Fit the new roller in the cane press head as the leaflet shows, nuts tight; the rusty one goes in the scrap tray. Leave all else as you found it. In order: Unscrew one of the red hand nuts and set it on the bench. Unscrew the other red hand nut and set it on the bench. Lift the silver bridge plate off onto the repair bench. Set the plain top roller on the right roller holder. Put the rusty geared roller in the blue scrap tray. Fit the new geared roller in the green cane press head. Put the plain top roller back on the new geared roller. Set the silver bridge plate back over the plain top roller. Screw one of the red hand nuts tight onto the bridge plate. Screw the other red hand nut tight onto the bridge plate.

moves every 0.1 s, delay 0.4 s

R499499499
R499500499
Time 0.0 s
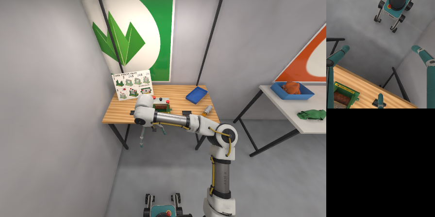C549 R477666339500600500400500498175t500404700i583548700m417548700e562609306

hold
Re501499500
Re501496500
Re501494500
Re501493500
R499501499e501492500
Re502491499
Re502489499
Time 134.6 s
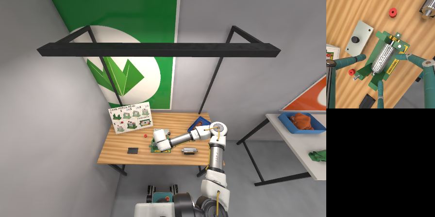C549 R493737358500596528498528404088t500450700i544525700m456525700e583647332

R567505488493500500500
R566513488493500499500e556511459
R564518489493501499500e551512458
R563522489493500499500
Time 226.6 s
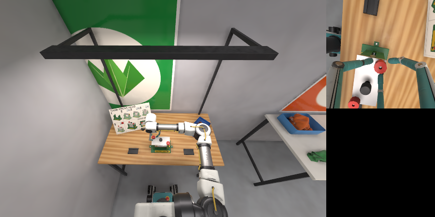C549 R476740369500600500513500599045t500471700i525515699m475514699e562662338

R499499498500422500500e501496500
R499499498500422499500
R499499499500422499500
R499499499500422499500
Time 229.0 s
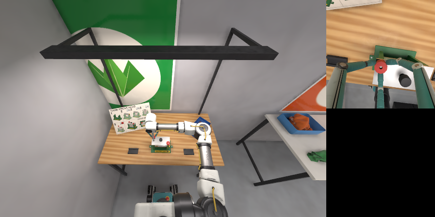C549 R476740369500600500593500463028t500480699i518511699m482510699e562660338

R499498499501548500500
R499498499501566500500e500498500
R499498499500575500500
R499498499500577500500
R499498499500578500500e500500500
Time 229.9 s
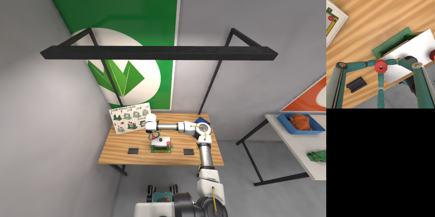C549 R476741369500600500523500403027t500481699i519510699m484511699e562661338

R499499498500578500500
R499499498500578500500e500501500
R499498498500578500500
R499498498500578500500
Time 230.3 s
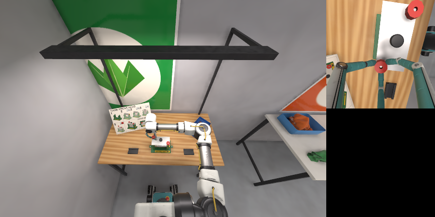C549 R476740369500600500440500420027t500480699i519510699m484511699e562660338

R499498498500578500500e501500500
R499498499500578500500
R498498499500578500500
R498498499501578500500
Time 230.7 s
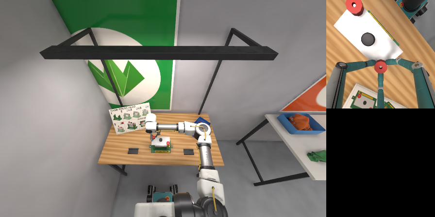C549 R476741369500600500400500495027t500480699i518510699m483510699e562661338

R498499499501578500500e500502500
R498498499501578500500
R498498499500578500500
R498498499500578500500e500502500
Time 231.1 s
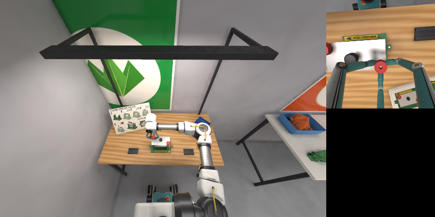C549 R476740369500600500441500581027t500480699i518510699m483510699e562661338

R498499499500578500500
R498498499501578500500
R499498499501578500500e501501500
R499498499501575500500t500511497i486491495m514491495
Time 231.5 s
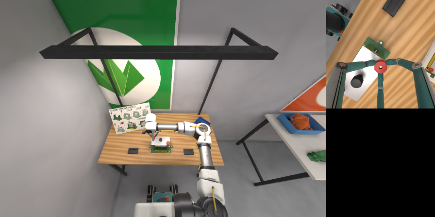C549 R476740369500600500525500597027t500480699i518510699m483510699e562662338

R499498499500555500500t500504499i495497499m505497499
R499498499500532500500t500499500i501500500m499500500
R499499500500513500500t500499500i501501500m499500500
Rt500498500m498500500
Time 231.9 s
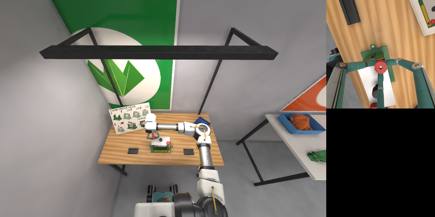C549 R476740369500600500585500553027t500480699i518510699m483510699e562662338

Rt500498500i501501500m498500500
Rt500494500i504503500m495502500
Rm495503500
R499499498i503502500
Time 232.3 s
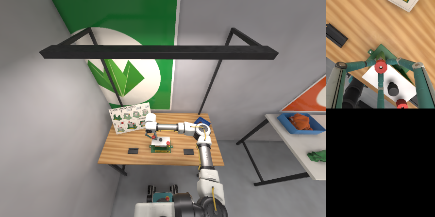C549 R476740369500600500599500517032t500478699i520511699m481511699e562663338

R499499498500495500500t500499500
R499499498500474500500i501500500
R499499499500450500500e500499500
R499499499500432500500t500499500
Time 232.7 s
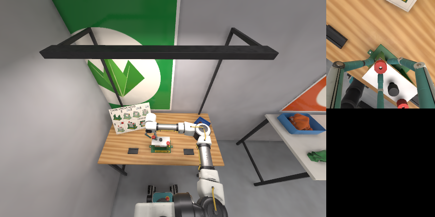C549 R476740369500600500599500516042t500472699i523514699m476514700e562663338

R499499499500425500500
R499499499500423500500e501496500
R499499499500422500500
R499499499500422500500
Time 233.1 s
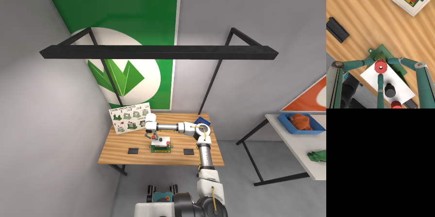C549 R476740369500600500588500547044t500472699i525514699m475514700e562663338

R499499499500422500500e500499500
R499499499500422500500
R499499499500422500500
R499499499500423500500e500498500
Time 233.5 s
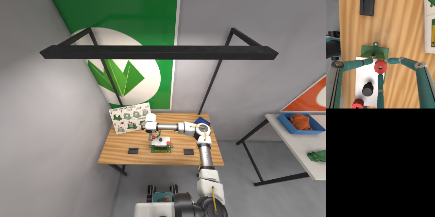C549 R476740369500600500521500598045t500471699i525514699m475514700e562662338

R499499499500423500500
R499499499500423499500
R499499498500422499500e500497500
R499499498500422499500
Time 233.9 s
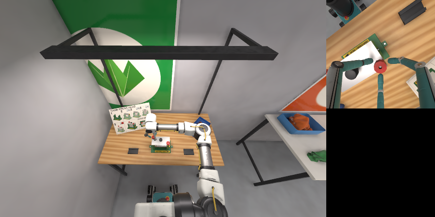C549 R476741369500600500438500578045t500471699i525514699m475514700e562662338

R499499499500422500500
R499499499500422500500e500498500
R499499499500422500500
R499499499500422500500
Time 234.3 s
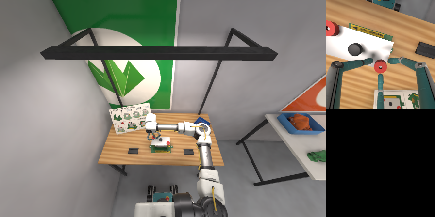C549 R476741369500600500400500503045t500471699i525514699m475514700e562661338

R499499499500422500500
R499499499500422500500e501498500
R499499499500423500500
R499499499500423500500
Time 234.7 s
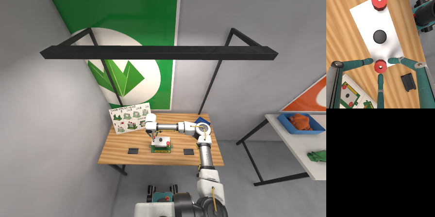C549 R476741369500600500434500425045t500471699i525514699m475514700e562661338

R499498498500422500500e500499500
R499499499500422500500
R499499499500427500500t500502500i498499500m503498500
R499500499500448500500t500508500i493496500m508495500
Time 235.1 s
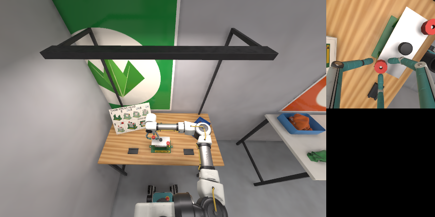C549 R476740369500600500516500401045t500471699i525514699m475514700e562660338

R499499499501470500500t500511500i490494500m510494500
Rt500501500i498499500m502499499
Rt500505498i492495497m509495496
Rt500514495i481488492m521489492
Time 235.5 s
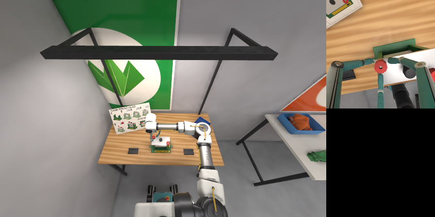C549 R476741369500600500585500447042t500472699i523513699m477513700e562660338

Rt500522492i472483488m529484488
Rt500520493
hold
R499498499500514500500e500498500
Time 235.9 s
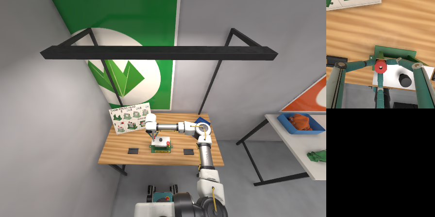C549 R476741369500600500593500462029t500479698i518511699m482510699e562660338

R499498499500535500500
R499498499500555500500
R499498499500566500500e500501500
R499498499500569500500
R499498499500570500500e501498500
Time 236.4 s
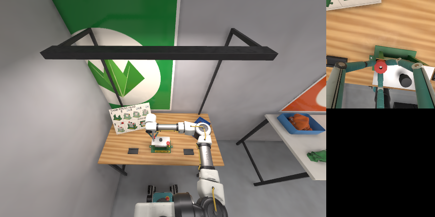C549 R476741369500600500590500456027t500480698i518511699m483509698e562660338

R499498499500570500500
R499498499501570500500
R499498499501570500500
R499498499500570500500e500501500
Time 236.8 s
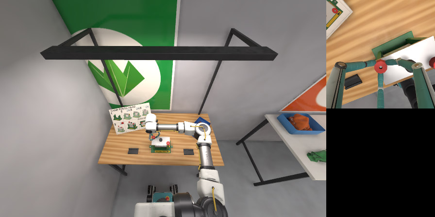C549 R476741369500600500539500408027t500480698i518510699m484510698e562661338

R499498499500570500500i472485488
R499498499500570500500
R499499498500570500500e500501500
R499498498500571500500
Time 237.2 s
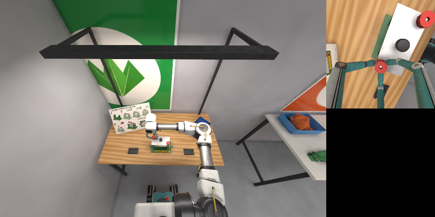C549 R476740369500600500462500408027t500480698i518510699m484510698e562660338

R499498498500571500500
R499498498500570500500e500502500
R499498498500570500500
R499498498500570500500
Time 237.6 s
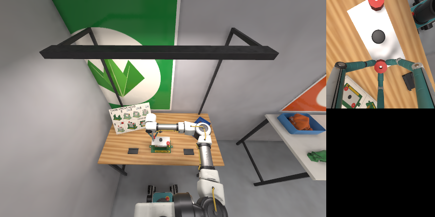C549 R476741369500600500407500462027t500480698i518510699m484509698e562661338

R498499498500570500500e500500500
R498499499500570500500
R498498499500560500500
R498498499500545500500
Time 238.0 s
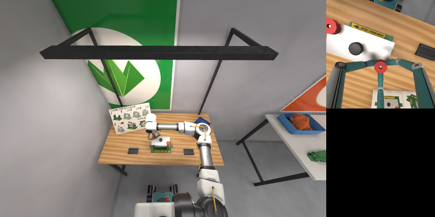C549 R476741369500600500408500540027t500480698i518511699m483509698e562662338

R498498499500531500500
R498498499501523500500t500519494m526483488
R498498499501520500500
R498498499500519500500i471487488m525482488
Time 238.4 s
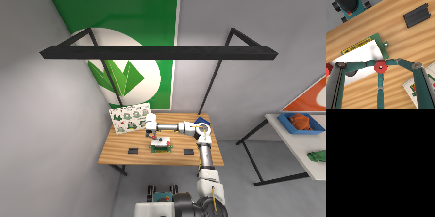C549 R476741369500600500459500591027t500480698i518510699m484510698e562662338

R498498499500519500500
R497498499500519500500
R497498499500519500500e500498500
R497498499500519500500i470488488m524481489
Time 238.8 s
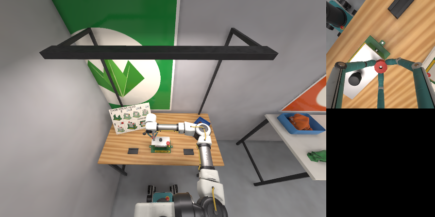C549 R476741369500600500486500599027t500480698i519509699m484510698e562662338

R497498499500519500500
R497498499500520500500i469489488m523480489
R498498499501520500500i469490488m523478488
R499499499501520500500
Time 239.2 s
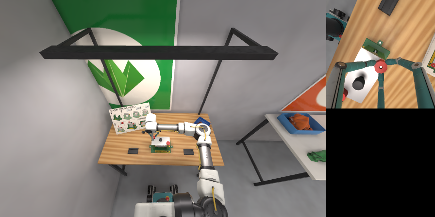C549 R476741369500600500507500600027t500480698i519509699m485511698e562662338

R499499499500519500500i469494489m522475488
R499498499500519500500i468496488m521473487
R499498499500519500500
R499498499500520500500t501519494i468498488m520471487
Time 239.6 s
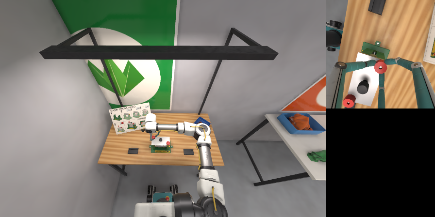C549 R476741369500600500528500596026t500480698i518506698m485513699e562662338

R499498499500520500500t501519494i467499489m519470487
R499498499500520500500t501519494i467500489m519469487e501497500
R499498498500520500500t501519494i467501489m518468487
R499498498501520500500t501519494i467502489m518467487
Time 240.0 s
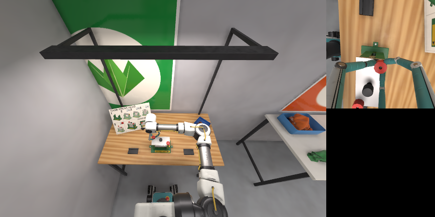C549 R476741369500600500550500587026t500480698i518505698m486514699e562663338

R499499498500520500500t501519494i466503489m517466487
R499499498500520500500
R499499498500520500500t501519494i466504489
R499499498500520500500
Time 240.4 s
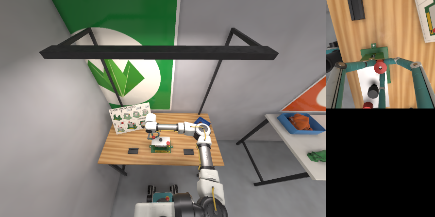C549 R476741369500600500565500576026t500480698i518506698m486514699e562662338

R499499498500517500500
hold
hold
hold
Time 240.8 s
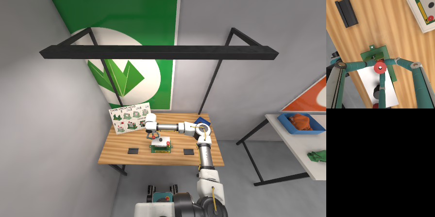C549 R476741369500600500581500559026t500480698i517506698m486515699e562662338

hold
Rt501513496i476501493m512475492
Rt500504499i493501498m503492498
Rt500499500i500501500m499500500
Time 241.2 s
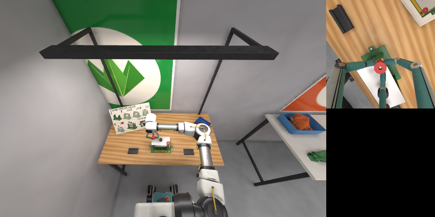C549 R476741369500600500585500552027t500480698i517506698m487516699e562663338

Rt500499500i501501500m498500500
Rt500498500i501502500m497499500
Rt500498500i501502500m497499500
Rt500495500i504505500m493501500
Rt500495501i505507501m492499501
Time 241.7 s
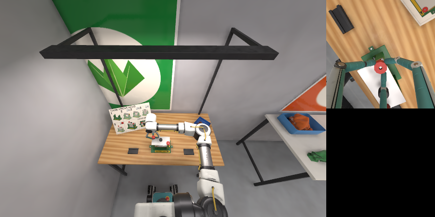C549 R476740369500600500586500551031t500478698i520506698m486518699e562663338

Ri503505501m494498501
hold
Rt500499500i500501500m498499500
Rm499499500
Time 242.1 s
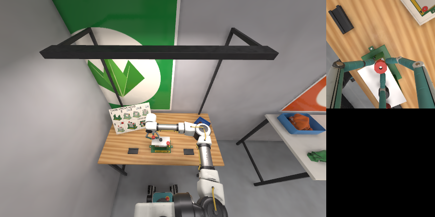C549 R476741369500600500586500551041t500473698i524511699m479518699e562663338

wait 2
R499490499t500496500i503502500m497501500
R499479498t500491500i508505500m492504500
R500463497t500486500i512507500m487507500
R502451493t500484500i514509500m485508500
R506444486t500483500i515509500m485509500
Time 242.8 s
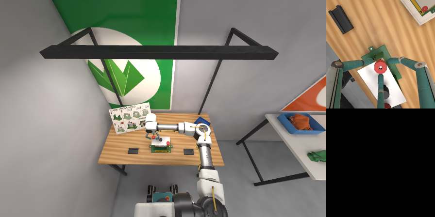C549 R476741369500600500586500551045t500471699i525514699m475515700e562663338

R511443476t500488500i511507500m489507500e515468496
R516448468
R519455464
R517466468i501500500
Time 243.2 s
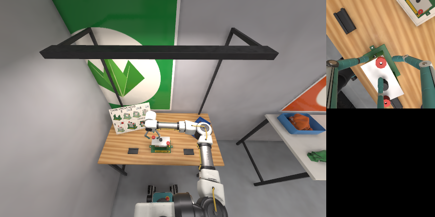C549 R476729368500600500586500551080t500453699i540523700m460523700e564656338

R512475475
R507485485
R502493492
hold
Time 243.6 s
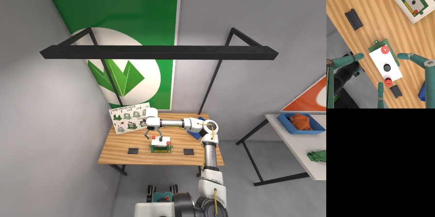C549 R482713359500600501586500551099t500444699i548528699m452528700e571647336

hold
hold
hold
hold
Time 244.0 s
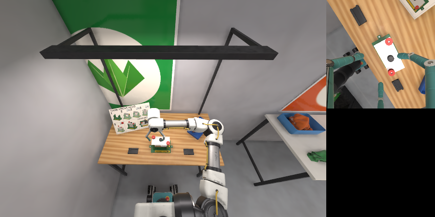C549 R484708354500600500586500551099t500444699i548528699m451528700e573645335

hold
hold
hold
hold
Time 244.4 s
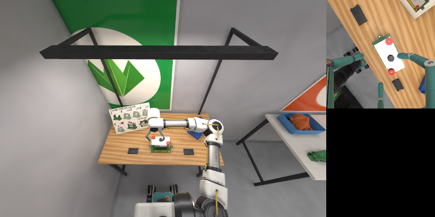C549 R484708354500600500586500551099t500444699i548528699m451528700e573645335

hold
hold
hold
hold
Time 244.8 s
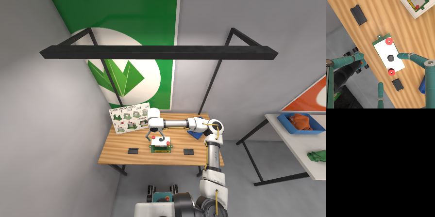C549 R484708354500600500586500551099t500444699i548528700m451528700e573645335

done
